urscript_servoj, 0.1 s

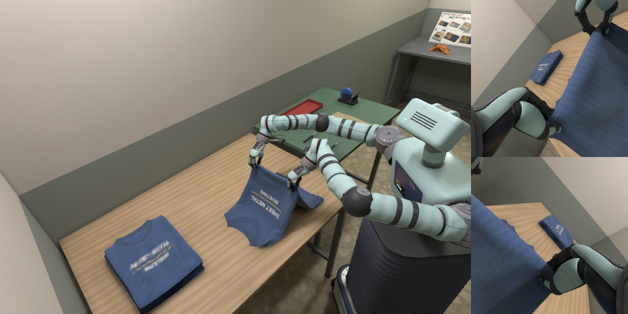R joints 80 62 -46 72 114 -80 8, 662 -263 197, 2 2 -100, 77 63 3, 0, tips 15 34 103, 19 47 105, 4 47 105. L joints 114 16 -76 80 109 -127 150, 525 -98 198, 3 3 -100, -93 -36 -4, 3, tips 13 -25 105, 18 -41 105, 3 -41 106. Torso joints 188. Base. Camera 730 749 1027, 2 -80 -61, -100 3 -7
servoj([1.4019, 1.0783, -0.8066, 1.2546, 1.9890, -1.3892, 0.1394]) # right
rq_move(254) # right
set_thumb([0.015, 0.034, 0.103]) # right
set_index([0.019, 0.047, 0.105]) # right
set_middle([0.004, 0.047, 0.105]) # right
servoj([1.9825, 0.2720, -1.3228, 1.3880, 1.9004, -2.2139, 2.6215]) # left
rq_move(245) # left
set_thumb([0.013, -0.025, 0.105]) # left
set_index([0.018, -0.041, 0.105]) # left
set_middle([0.003, -0.041, 0.106]) # left
set_torso([0.188])
set_base([0.000, 0.000, 0.0000])

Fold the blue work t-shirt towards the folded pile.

servoj([1.4557, 1.0761, -0.8080, 1.2332, 2.0126, -1.4348, 0.1674]) # right
rq_move(255) # right
set_thumb([0.016, 0.060, 0.088]) # right
set_index([0.016, 0.026, 0.094]) # right
set_middle([0.004, 0.035, 0.099]) # right
servoj([2.0108, 0.2888, -1.2896, 1.3802, 1.9318, -2.2547, 2.5943]) # left
rq_move(255) # left
set_thumb([0.017, -0.062, 0.087]) # left
set_index([0.015, -0.018, 0.092]) # left
set_middle([0.005, -0.029, 0.098]) # left
set_base([0.000, 0.000, 0.0005])
